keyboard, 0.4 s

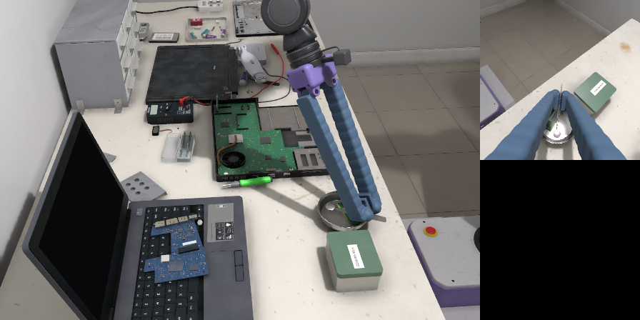R 234 681 704, 38 84 -38, -71 0 -71, 2. Camera 748, -1 62 78, 100 2 0

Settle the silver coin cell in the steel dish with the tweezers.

> d4 f5 w1 i1 q3 j1 x2
